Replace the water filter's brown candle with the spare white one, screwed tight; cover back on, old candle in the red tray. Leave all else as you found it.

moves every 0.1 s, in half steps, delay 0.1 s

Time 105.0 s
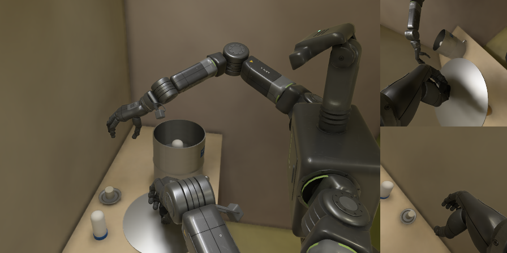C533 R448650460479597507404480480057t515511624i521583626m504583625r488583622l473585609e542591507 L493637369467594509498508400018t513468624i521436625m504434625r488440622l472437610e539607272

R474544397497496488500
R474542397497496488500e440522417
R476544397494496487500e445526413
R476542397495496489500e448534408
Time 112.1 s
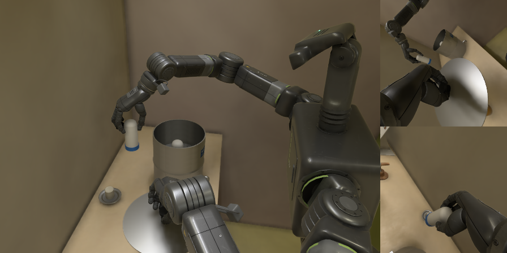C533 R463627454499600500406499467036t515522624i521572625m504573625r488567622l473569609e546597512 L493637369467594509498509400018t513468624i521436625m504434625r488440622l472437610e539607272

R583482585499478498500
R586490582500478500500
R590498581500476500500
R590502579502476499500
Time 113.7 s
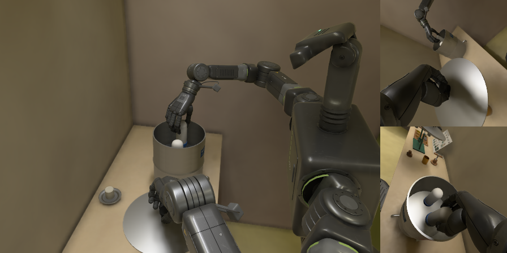C533 R501655490500600499442499418036t515522624i521572625m504573625r488567622l473569609e585614534 L494637369467594509498508400018t513468624i521436625m504434625r488440622l472437610e539607272

R500496500500438500500e451502488
R502498499502414499500
R500496500502400501500
R500494500501400502500
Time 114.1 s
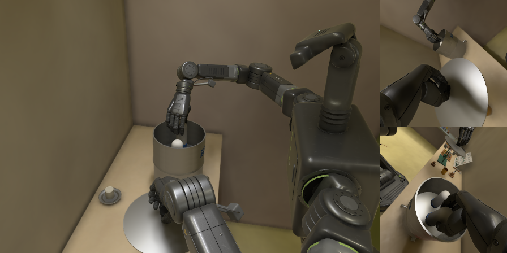C533 R501654490500600500492500400036t515522624i521572625m504573625r488567622l473569609e573615531 L493637369467594509498508400018t513468624i521436625m504434625r488440622l472437610e539607272

R502496501500398500500e415498461
R502496501500398500500
R500496500502400499500e423480454
R500498500502398499500e434456456
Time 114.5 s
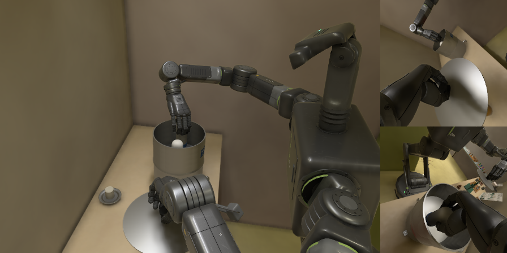C533 R500655490500600499558499418036t515522624i521572625m504573625r488567622l473569609e557614523 L493637369467594509498508400018t513468624i521436625m504434625r488440622l472437610e539607272

R500496500502398501500e440432456
R502494501502398501500e451428457
R502494501502400501500e459428457
R502496501500404500500e469436461
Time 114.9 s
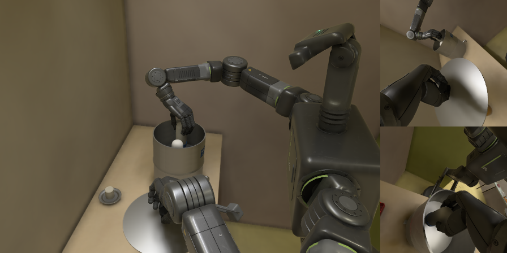C533 R500654490499600500597501476036t515522624i521572625m504573625r488567622l473569609e547600514 L493637369467594509498508400018t513468624i521436625m504434625r488440622l472437610e539607272

R501498502500424500500e482452472
R500498500500444500500
R500496500500470500500
hold
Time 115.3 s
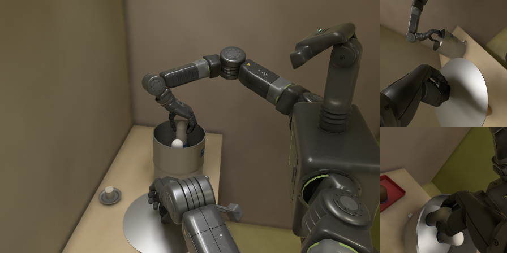C533 R500654490500600500598500518036t515522624i521572625m504573625r488567622l473569609e545594511 L493637369467594509498509400018t513468624i521436625m504434625r488440622l472437610e539607272

R502498501
hold
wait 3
R502498499
hold
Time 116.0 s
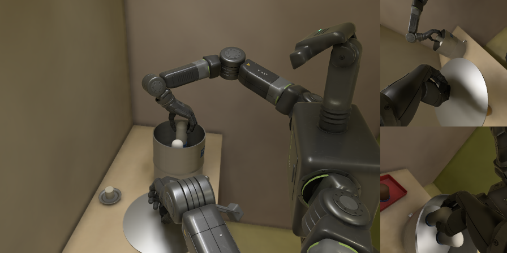C533 R500655490500600500598500518036t515522624i521572625m504573625r488567622l473569609e545594511 L493637369467594509498509400018t513468624i521436625m504434625r488440622l472437610e539607272

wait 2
R502502499
R501510498500502500500
R501516498e495502495
R499518498500502500500
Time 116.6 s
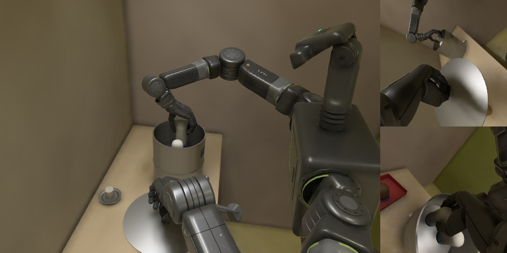C533 R500656490500600500599500517036t515522624i521572625m504573625r488567622l473569609e544595510 L493637369467594509498509400018t513468624i521436625m504434625r488440622l472437610e539607272

R500516500
R502516499
R502512501
R502508501t500520495m501492497
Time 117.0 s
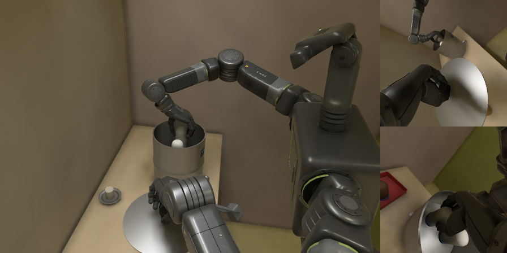C533 R500660490500600500599500517036t515522624i521572625m504573625r488567622l473569609e543596510 L493637369467594509498509400018t513468624i521436625m504434625r488440622l472437610e539607272

hold
hold
R503500497500510500500
R503500497500522500500
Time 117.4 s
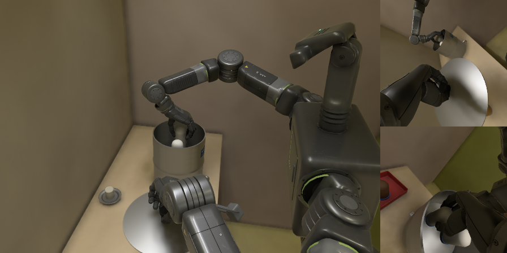C533 R499661490500600500599500516036t516521624i521572625m504572625r488567622l473569609e544597510 L493637369467594509498508400018t513468624i521436625m504434625r488440622l472437610e539607272

R503500497500532500500
R503500497500542500500
R503502497500568500500e514506515
R503502497498594501500
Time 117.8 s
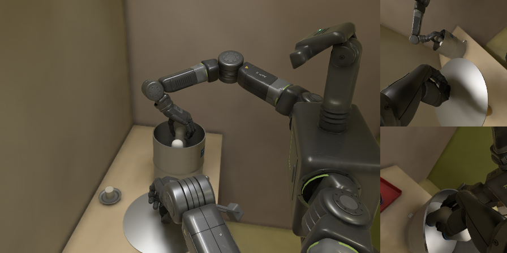C533 R499661490500600501600500491036t515521624i521572625m504572625r488567622l473569609e545598512 L493637369467594509498508400018t513468624i521436625m504434625r488440622l472437610e539607272

R503500497498610501500e544508540
R503500497498614501500
R503500497498614501500e568504552
R501502496499614502500
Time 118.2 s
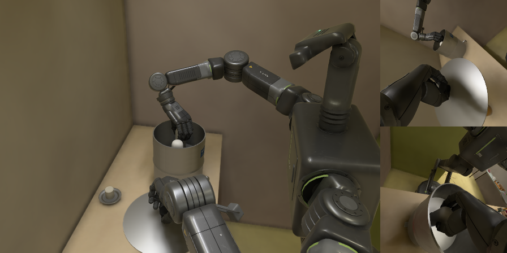C533 R500661490500600501568501426036t515521624i521572625m504572624r488567622l473569609e555600521 L494637369467594509498508400018t513468624i521436625m504434625r488440622l472437610e539607272

R501500496499614502500e589502553
R499500498498612501500
R499502498498614501500e591494539
R499502498498612501500
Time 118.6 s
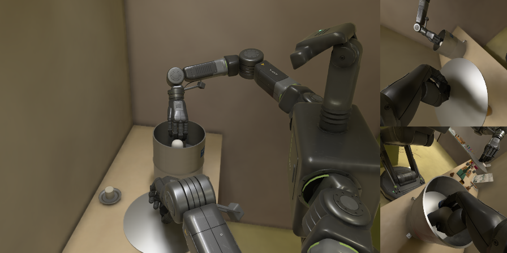C533 R500661490500600501496501400036t514521624i521572625m504572624r488567622l473569609e573599530 L494637369467594509498509400018t513468624i521436625m504434625r488440622l472437610e539607272

R499500498501604502500
R498502501499596502500e566490513
R498502501499588502500t503520495m500493499
R498500501499578502500
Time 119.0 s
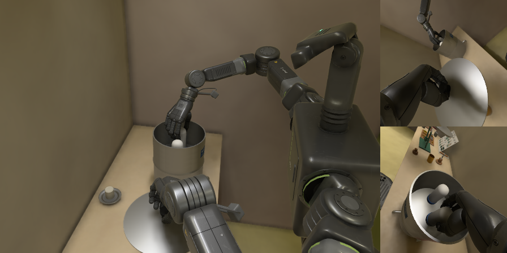C533 R500661489500600500432500427036t514521624i521572625m504572624r488567622l473569609e587597533 L494637369467594509498509400018t513468624i521436625m504434625r488440622l472437610e539607272

R500502500500572500500e521494502
R500498500500566500500e513506503
R499492502500556500500e505520505
R499486502500542500500e503516503
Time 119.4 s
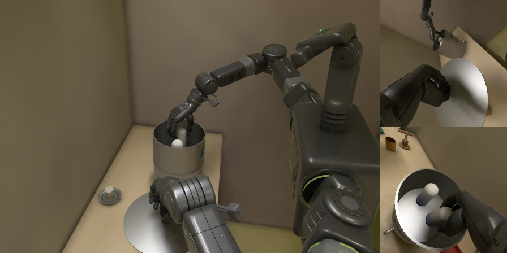C533 R500661489500600500406500467036t515521624i521572625m504572625r488567622l473569609e590598534 L494637369467594509498508400018t513468624i521436625m504434625r488440622l472437610e539607272

R499486502501524502500e501510502
Re500502500
hold
hold
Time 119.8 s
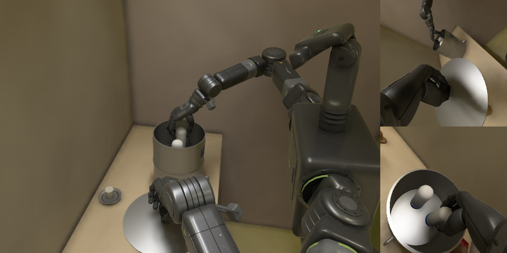C533 R500661489500600500402500481036t516521624i521572625m504572625r488567622l473569609e590599534 L493637369467594509498508400018t513468624i521436625m504434625r488440622l472437610e539607272

R501494502500500500500t501518496i499490498m501494498
R500498500t500507499i499496499m500498499
R502500499t500499500i500501500m500501500 Lm501503498
R501498498500498500500t500499500i500501500r500501500l500501500
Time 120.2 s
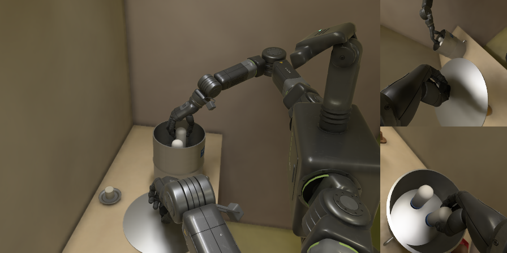C533 R500661489499600500402499481038t516520624i521573625m504573625r488567622l473569609e590599534 L494637369467594509498509400018t513468624i521436625m504434625r488440622l472437610e539607272

R501498498500494500500t500499500i500502500m500502500r500503500l500503500
R501498498500486500500t500498500i500502500m500502500r500504500l500503500
R502498499500476500500t500496500i500504500m500505500r500506500l500505500
R504500501500462500500t500495500i500505500m500505500r500510500l500509500
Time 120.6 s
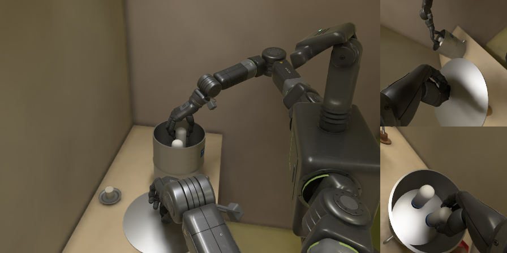C533 R500661489500600500404500472044t516517624i521576625m504576625r488571622l473573609e590600534 L494637369467594509498508400018t513468624i521436625m504434625r488440622l472437610e539607273

R504500501500446500500
R502500501500434500500l500506500e488522501 Le502500499
R500496500500426500500r500502500e479532499
R502498501500414500500e462540496
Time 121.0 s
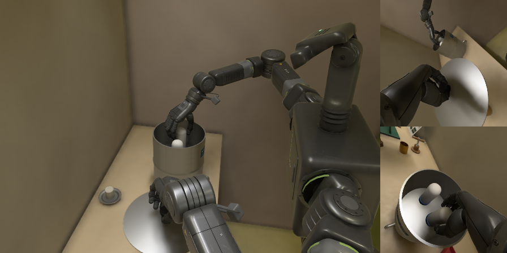C533 R500661489500600500424500435051t516514624i521580625m504580625r488579622l473582609e588603535 L494637369467594509498508400018t513468624i521436625m504434625r488440622l472437610e539607272

R502498501500400500500t499500500
R502500501500390500500
R502498499500386500500
R502498501500384500500
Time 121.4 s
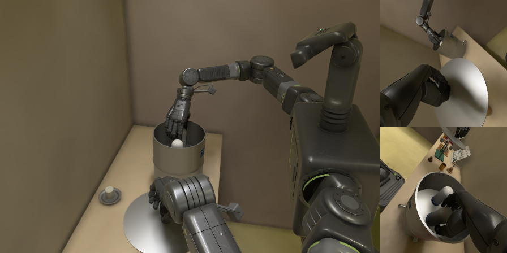C533 R500661490500600500486500401051t515513624i521580625m504580625r488580622l473582609e574608531 L494637369467594509498508400018t513468624i521436625m504434625r488440622l472437610e539607272

R501498502501382502500
R501498502502384501500e403488449
R501498502502382501500
R499496504504382499500e423480444
